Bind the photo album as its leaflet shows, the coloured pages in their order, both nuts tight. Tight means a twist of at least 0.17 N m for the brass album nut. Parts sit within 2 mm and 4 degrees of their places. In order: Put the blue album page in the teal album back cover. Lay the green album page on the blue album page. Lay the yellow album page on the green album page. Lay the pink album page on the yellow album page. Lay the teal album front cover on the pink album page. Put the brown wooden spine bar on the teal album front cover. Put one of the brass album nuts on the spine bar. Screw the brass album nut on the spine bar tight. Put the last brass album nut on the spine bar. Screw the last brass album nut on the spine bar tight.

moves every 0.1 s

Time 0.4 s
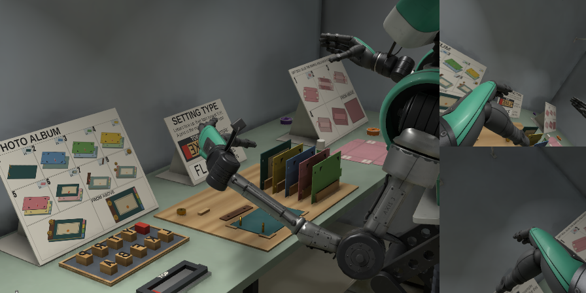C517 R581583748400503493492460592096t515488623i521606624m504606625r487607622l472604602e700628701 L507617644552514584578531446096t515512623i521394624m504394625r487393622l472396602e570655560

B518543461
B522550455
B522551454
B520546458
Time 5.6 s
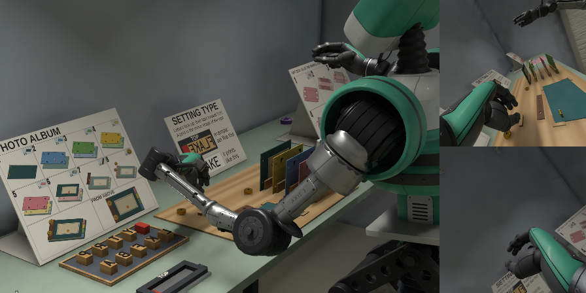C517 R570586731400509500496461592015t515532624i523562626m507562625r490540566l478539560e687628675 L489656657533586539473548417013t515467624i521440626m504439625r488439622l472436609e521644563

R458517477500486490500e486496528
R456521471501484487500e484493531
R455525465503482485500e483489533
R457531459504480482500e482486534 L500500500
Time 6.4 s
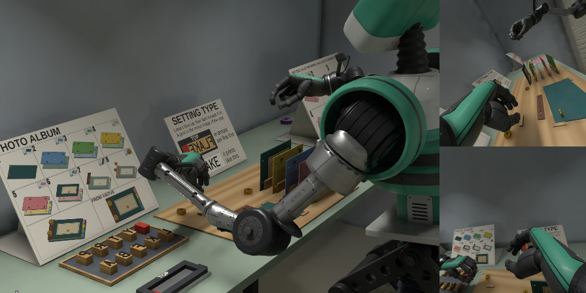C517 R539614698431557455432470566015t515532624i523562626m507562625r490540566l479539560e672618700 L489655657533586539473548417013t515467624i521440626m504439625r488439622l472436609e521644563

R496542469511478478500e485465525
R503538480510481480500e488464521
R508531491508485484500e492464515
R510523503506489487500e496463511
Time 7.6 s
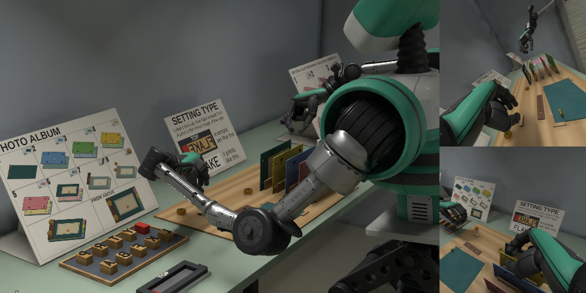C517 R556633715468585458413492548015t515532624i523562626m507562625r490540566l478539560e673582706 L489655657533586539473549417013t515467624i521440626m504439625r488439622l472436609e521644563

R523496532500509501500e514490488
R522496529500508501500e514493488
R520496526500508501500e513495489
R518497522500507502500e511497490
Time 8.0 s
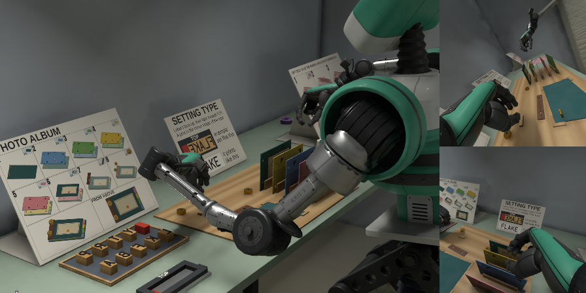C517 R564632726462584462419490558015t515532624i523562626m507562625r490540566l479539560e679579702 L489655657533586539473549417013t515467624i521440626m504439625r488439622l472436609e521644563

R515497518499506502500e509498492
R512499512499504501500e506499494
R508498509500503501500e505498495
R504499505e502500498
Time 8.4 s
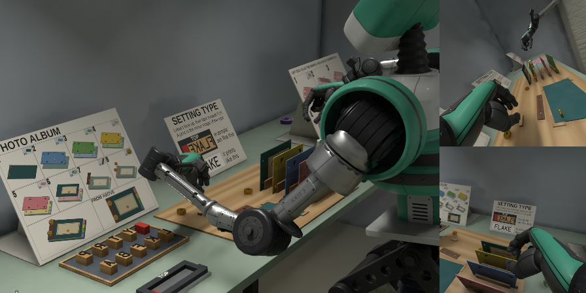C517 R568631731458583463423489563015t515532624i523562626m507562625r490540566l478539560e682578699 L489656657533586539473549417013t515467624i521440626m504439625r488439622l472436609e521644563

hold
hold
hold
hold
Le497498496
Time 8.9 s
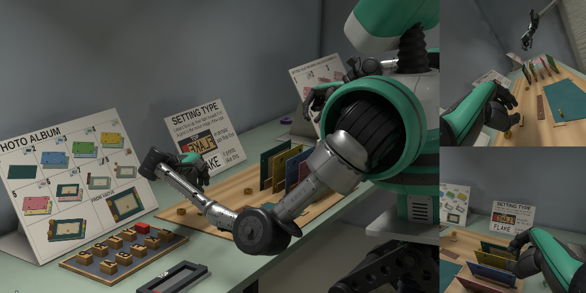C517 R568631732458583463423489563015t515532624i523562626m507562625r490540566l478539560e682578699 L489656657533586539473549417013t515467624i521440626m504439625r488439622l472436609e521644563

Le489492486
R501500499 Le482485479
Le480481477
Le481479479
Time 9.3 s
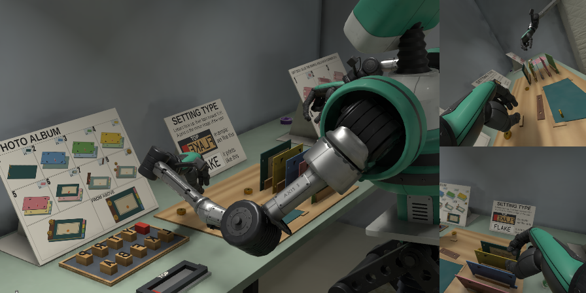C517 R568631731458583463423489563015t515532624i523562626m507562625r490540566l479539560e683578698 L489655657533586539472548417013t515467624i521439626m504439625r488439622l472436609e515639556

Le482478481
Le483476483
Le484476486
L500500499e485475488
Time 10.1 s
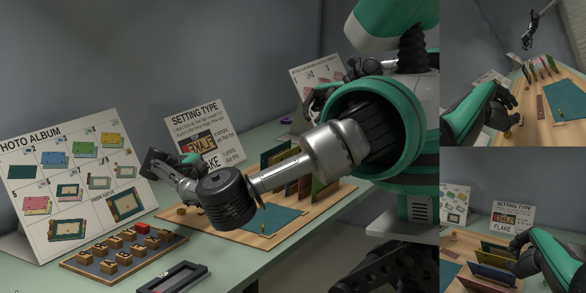C517 R568631731458583463423489563015t515532624i523562626m507562625r490540566l479539560e683578698 L489656657533586539472548417013t515467624i521439626m504439625r488439622l472436609e503619546

Le495488498
hold
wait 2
R500501500 L501501501
R500507500e498504501 L501508501e507526503
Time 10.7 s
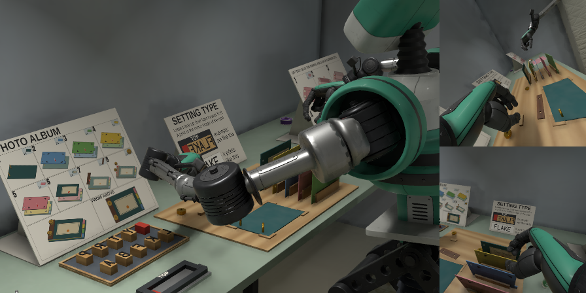C517 R568631731458583463423489563015t515532624i523562626m507562625r490540566l479539560e682578699 L489656657533586539472549417013t515467624i521439626m504439625r488439622l472436609e501616546

R499516501499500499500e497510501 L501517501e513551505
R499525501e496516501 L500527500499500499500e515564507
R499526500e497519499 L499527500e514560509
R500523500e499519498 L499523500e513554509
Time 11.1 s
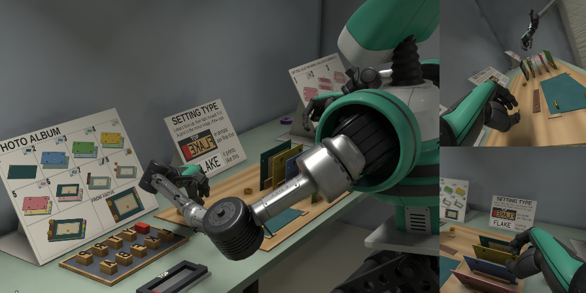C517 R568641732459583463423490563015t515532624i523562626m507562625r490540566l478539560e681584699 L489665657534586539473548417013t515467624i521439626m504439625r488439622l472436609e507638549

R501515499e500518496 L500515500e511547509
R501506499501500501500e501511496 L501505500501500501500e510533509
L501499500e507516506
R500497500 Le504502503
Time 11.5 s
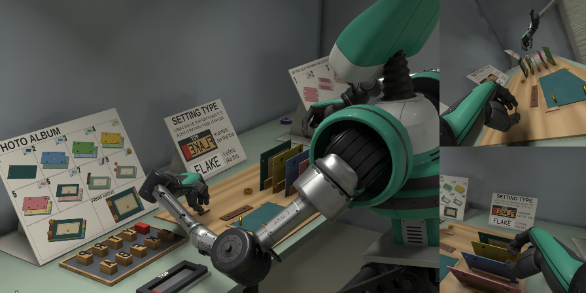C517 R568644732458583464423489563015t515532624i523562626m507562625r490540566l478539560e681588697 L489668657533586540473549417013t515467624i521439626m504439625r488439622l472436609e510652552

hold
hold
R498512495 L501512500
R497521491 L502522501499500500500
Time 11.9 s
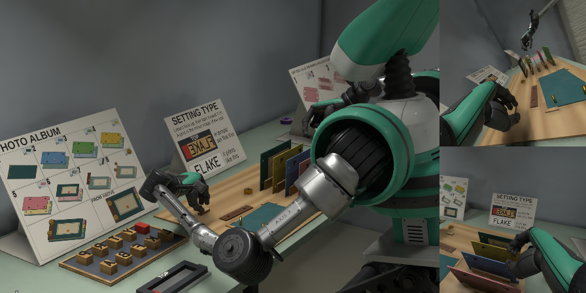C517 R568645731458583463423489563015t515532624i523562626m507562625r490540566l479539560e681588698 L489670657533586540473549417013t515467624i521439626m504439625r488439622l472436609e511652553

R498523492499500500500 L502524501
R499518496 L501518500
R500516499 L501513500
R500515499 L501510500
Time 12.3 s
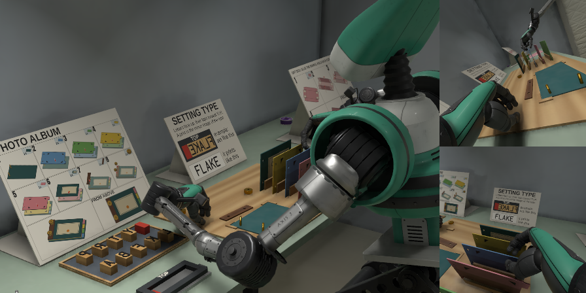C517 R567653729458583463423490563015t515532624i523562626m507562625r490540566l478539560e680590700 L490677657533586539473548417012t515466624i521439626m504439625r488439622l472436609e513654553

R500509500
R500504501 L501506500t499505502
L501505501t499507503
Lt499509503
Lt499510503
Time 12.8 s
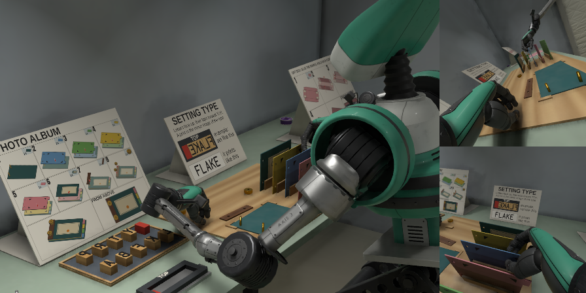C517 R567656729458583463423489563015t515532624i523562626m507562625r490540566l478539560e679590700 L489678657533586539473548417007t516461623i521439626m504439625r488439622l472436609e513654553

L501505501500500500500t498511503
Lt498512503
R499500502 Lt498513503
L501506501t498514503
Lt498515502
Lt498516502
Lt497516502
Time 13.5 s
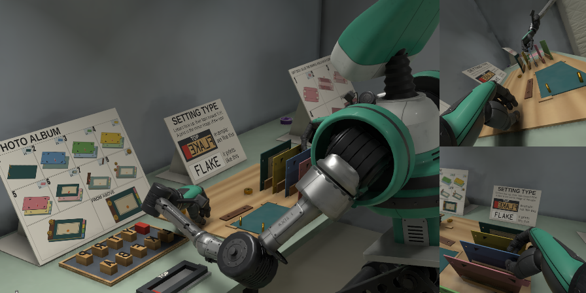C517 R567656729458583463423489563015t515532624i523562626m507562625r490540566l478539560e679591700 L490678657533586539473549417009t516463623i521439626m504439625r488439622l472436609e513655553

Rt500504500i500495500m500495500 Lt497517503
Lt497517503
Rt500504500i500494500m500495500 Lt497518503
Rt500504500i500494500m500495500
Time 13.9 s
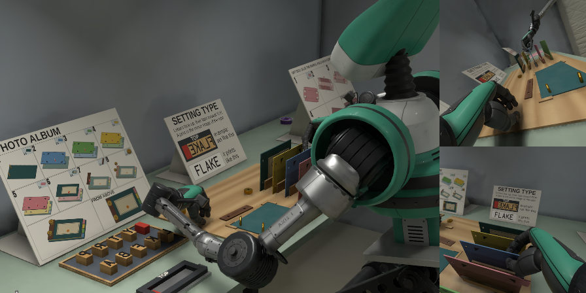C517 R568656729458583463423489563005t515536624i524556626m507557625r490540566l479539560e679591700 L490678657533586540473549417010t516464623i521439626m504439625r488439622l472436609e513655553

Ri500494500m500495500 Lt497519503
Rt500504501i500495500m500495500 Lt497520503
Rt500504500
Rt501509496i499494497m499496497r500500499l500500499 Lt497521504
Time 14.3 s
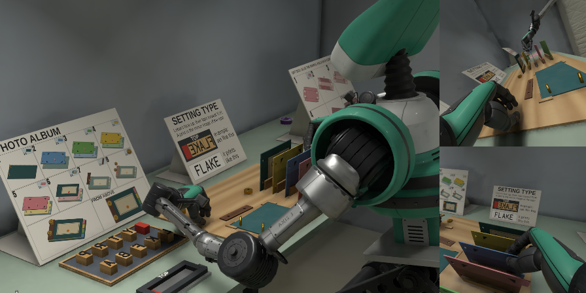C517 R568656729458583463423489563000t515538625i524552626m507553626r490540566l478539560e679591700 L490677657533586540473549417010t516465623i521439626m504439625r488439622l472436609e513655553

Rt502520491i497489495m499491494r500500497l501500497
Rt504528486i496486493m498487492 Lt497521503
Rr500500497l501501497 Lt496522502
Ri496486493m500487493r500500497l501500498
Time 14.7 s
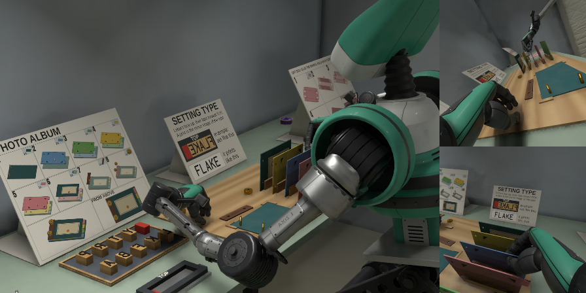C517 R568656729458583463423489563000t514540624i523551625m502551624r490540562l479540556e679591700 L490677658533586540473549417011t515465624i521439626m504439625r488439622l472436609e513655553

Rl500500498
Rr500500497l500500498 Lt496523502
hold
Ri501485494r500501497l500501498 Lt496523502
R499497500
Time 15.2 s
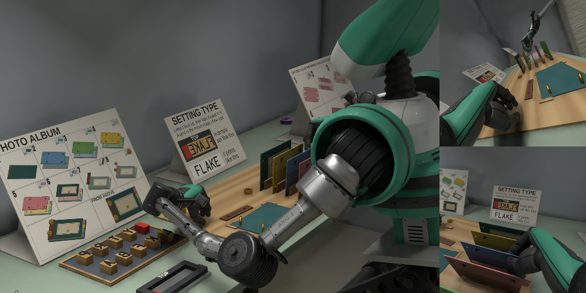C517 R568656729458583463423489563000t513540623i521551625m502551625r490540559l479540554e679591700 L490677658533586540473549417012t515466624i521439626m504439625r488439622l472436609e513655553

R498491498 Lt496523503
R496480496t503527487r500501498l500501498
R494469493
R494470493
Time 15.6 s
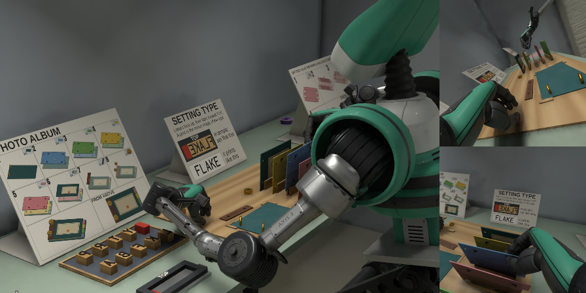C517 R567649728458583463423489563000t514539624i526549625m503551624r490541556l478541551e680588699 L490677658533586540473549417012t515466624i521439626m504439625r488439622l472436609e513655553

R496483496r499502499
Lt497523502
hold
hold
hold
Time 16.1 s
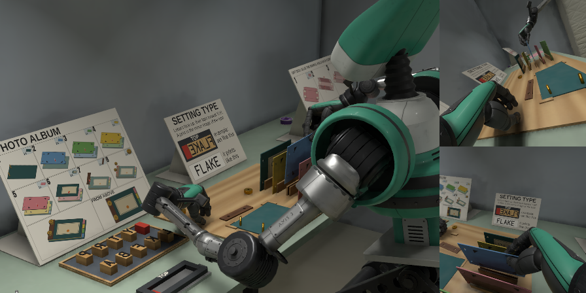C517 R566644727458583463423490563000t514539624i526549625m503551624r490543556l478542551e680587698 L490677658533586540473549417012t515466624i521439626m504439625r488439622l472436609e513655553

Ri493486493m502487493
R498500500 Lt496524502
hold
Rm497489494
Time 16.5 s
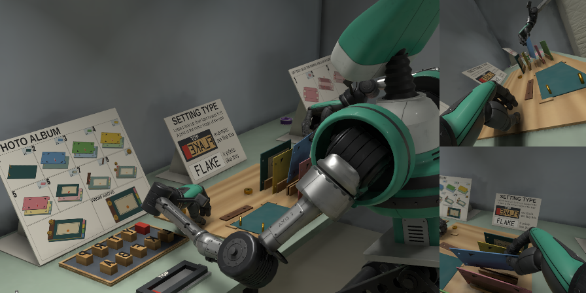C517 R566644727458583463423489563000t515539624i527548625m509552625r490543556l478542551e680587698 L490677658533586540473549417012t515466624i521439626m504439625r488439622l472436609e513655553

hold
hold
R480502483497501494500t503528486i492487493m498487493
R462504465494501487500e473509527
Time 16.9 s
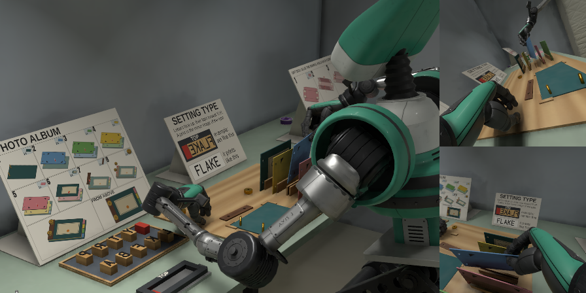C517 R564644725460583462423492563000t515539624i527548624m506552626r490543556l478542551e679586700 L490677658533586540473549417012t515467624i521439626m504439625r488439622l472436609e513655553

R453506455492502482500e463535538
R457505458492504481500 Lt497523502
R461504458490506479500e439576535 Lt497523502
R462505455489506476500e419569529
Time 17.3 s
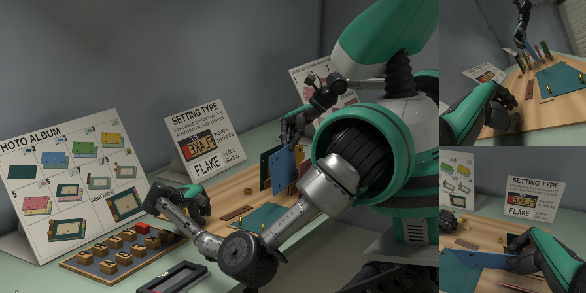C517 R548647707481586452428520566000t515539624i527548624m506552626r490543556l478542551e660608714 L490677658533586540473549417012t515466624i521439626m504439625r488439622l472436609e513654554

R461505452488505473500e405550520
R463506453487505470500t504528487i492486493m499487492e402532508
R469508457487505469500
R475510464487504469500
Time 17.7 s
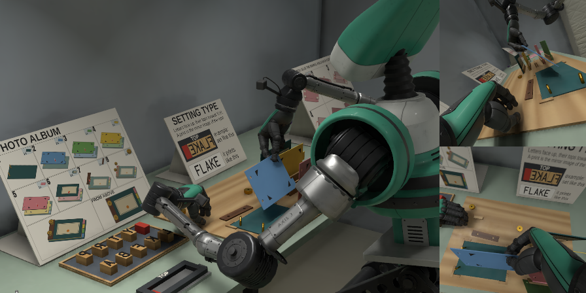C517 R536648690506580440445553565000t515539624i526548625m508552625r490543556l478542551e623623719 L490677658533586540473549417012t516466623i521439626m504439625r488439622l472436609e513655553

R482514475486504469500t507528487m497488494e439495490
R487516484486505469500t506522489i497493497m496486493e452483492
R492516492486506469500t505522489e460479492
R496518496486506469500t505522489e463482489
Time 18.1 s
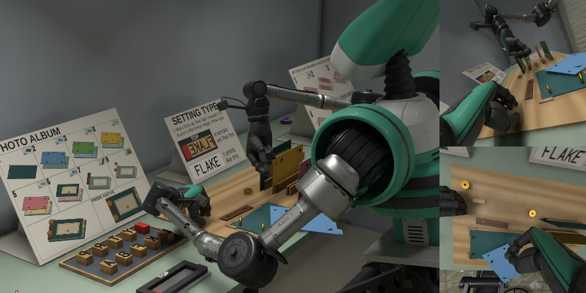C517 R530654679535554423484584552000t514545622i524544624m509553626r490543556l478542551e602619715 L490677658533586540473549417012t515466623i521439626m504439625r488439622l472436609e513655553

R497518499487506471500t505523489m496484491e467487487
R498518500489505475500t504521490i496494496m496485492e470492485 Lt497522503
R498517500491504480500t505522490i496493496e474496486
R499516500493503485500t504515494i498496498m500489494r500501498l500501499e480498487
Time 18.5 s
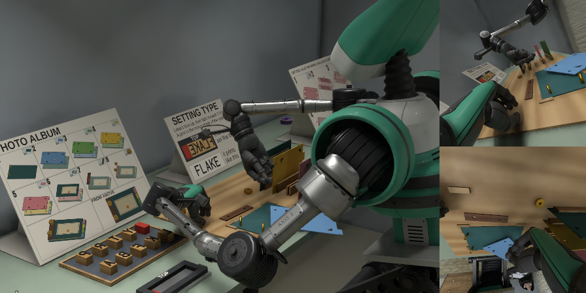C517 R530660678544526414520590538000t512547622i521545623m504552626r490543556l478542551e589615709 L490677658533586540473549417012t515466624i521439626m504439625r488439622l472436609e513655553

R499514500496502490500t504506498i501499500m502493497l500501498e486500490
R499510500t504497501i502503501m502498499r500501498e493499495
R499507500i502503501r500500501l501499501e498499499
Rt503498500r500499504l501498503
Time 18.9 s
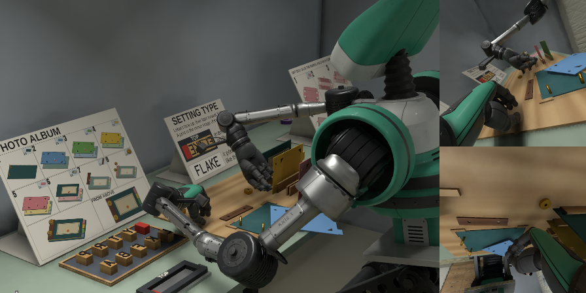C517 R530664678544519412529590534000t513544623i523547624m506553626r490544554l478543549e585615706 L490677658533586540473549417012t515466624i521439626m504439625r488439622l472436609e513655553

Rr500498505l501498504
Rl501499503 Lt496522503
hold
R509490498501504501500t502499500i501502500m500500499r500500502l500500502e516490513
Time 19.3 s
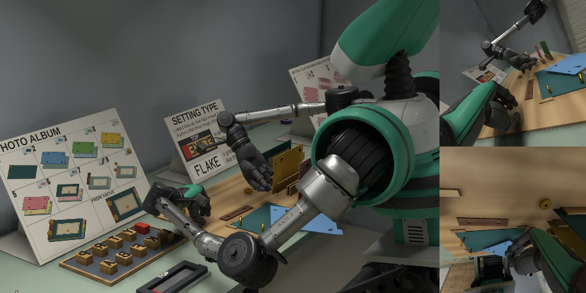C517 R530664678544520412528590534000t514542623i524549625m506552626r490542559l479540553e585615707 L490677658533586540473549417012t515466624i521439626m504439625r488439622l472436609e513655553

R524474495502510501500t501493501i501507501m500506500e541479528
R536460492503516502500t501487501i501513501m500512501r500500502e560475535 Lt496523502
R542457490503518502500t500487501i499513501m500513500r500498504l501498503e567479530
R543460490501518504500i499510500r500498504l501498503e572484522
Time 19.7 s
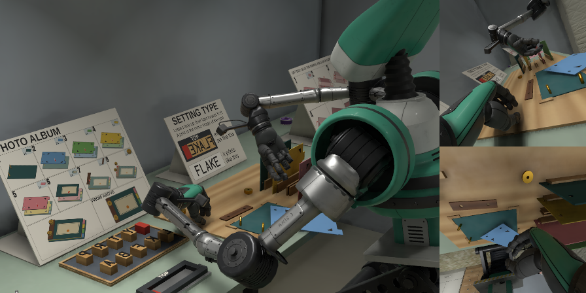C517 R542651675527525407532589533015t515531624i525561626m506562626r490541562l478540556e606607718 L490677658533586540473549417012t515466624i521439626m504439625r488439622l472436609e513655553

R545466491498518506500i498505499m501503499l501499503
R548476492493519510500t500499501r500500502
R551488494489519514500r500500502
R549503496489520516500t500501500l500500501
